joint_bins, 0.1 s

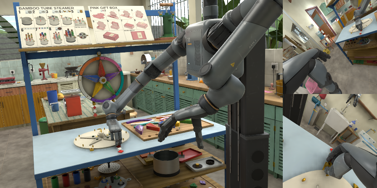R joints 39 48 -78 39 -42 64 51, 500 -309 848, 0 2 -100, -15 99 2, 17, tips 17 30 123, 25 64 124, 6 64 124, -13 42 58. L joints 48 135 -97 134 -160 -17 -123, 300 368 1083, 18 -10 -98, -86 47 -20, 96, tips 17 13 122, 29 -106 123, 6 -107 125, -18 -107 121. Torso joints 851. Base. Camera 504 1133 1381, -11 -98 -18, -99 12 -7

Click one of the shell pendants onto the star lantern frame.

128 134 129 137 127 126 133 47 128 128 128 128 128 128 128 128 128 128 128 129 128 128 128 128 128 128 128 255 128 128 128 128 128 128 128 128 128 128 128 128 128 128 128 128
